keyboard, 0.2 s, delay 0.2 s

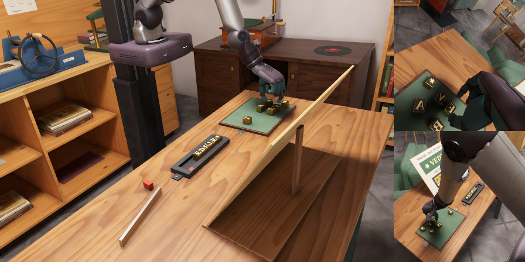R 225 458 1023, -1 100 0, 88 0 -47, 20, tips 15 22 124, 16 72 125, 6 43 74, -10 40 66, -21 39 59. Base. Camera 528, -4 48 87, 100 9 0

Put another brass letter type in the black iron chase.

> d1 f1 x1
